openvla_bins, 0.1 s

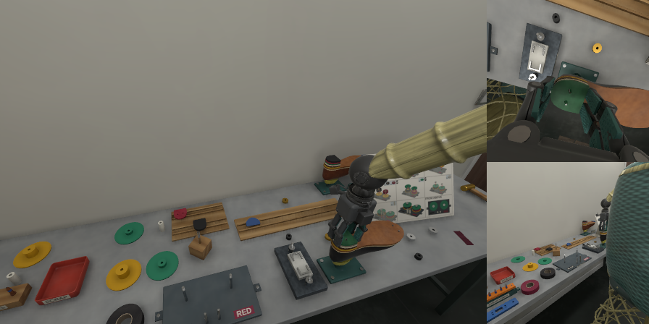R 307 219 675, 0 84 54, 96 -14 23, 57. Base. Camera 736, 0 -84 -54

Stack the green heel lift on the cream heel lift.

128 128 128 128 128 128 111 128 128 128
